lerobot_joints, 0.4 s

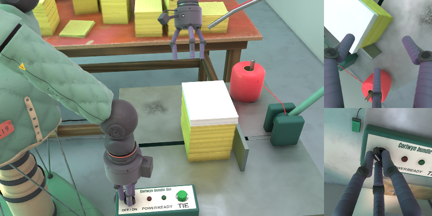R joints -18 56 23 66 -28 44 40, 577 46 55, 0 0 -100, 0 100 0, 16. L joints 45 16 11 101 28 42 37, 453 453 210, 37 -38 -85, -91 -32 -26, 83. Torso joints 222. Camera 954 -261 705, -51 59 -62, 76 65 -1
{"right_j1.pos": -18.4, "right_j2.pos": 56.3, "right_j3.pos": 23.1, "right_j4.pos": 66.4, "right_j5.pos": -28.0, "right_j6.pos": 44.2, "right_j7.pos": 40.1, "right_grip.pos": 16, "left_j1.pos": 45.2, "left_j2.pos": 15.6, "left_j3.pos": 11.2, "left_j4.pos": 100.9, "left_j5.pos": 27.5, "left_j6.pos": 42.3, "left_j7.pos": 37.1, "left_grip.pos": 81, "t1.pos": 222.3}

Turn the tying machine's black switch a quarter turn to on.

{"right_j1.pos": -18.4, "right_j2.pos": 55.8, "right_j3.pos": 24.2, "right_j4.pos": 65.6, "right_j5.pos": -27.8, "right_j6.pos": 44.5, "right_j7.pos": 54.8, "right_grip.pos": 0, "left_j1.pos": 45.2, "left_j2.pos": 15.6, "left_j3.pos": 11.2, "left_j4.pos": 100.9, "left_j5.pos": 27.5, "left_j6.pos": 42.3, "left_j7.pos": 37.1, "left_grip.pos": 81, "t1.pos": 222.3}
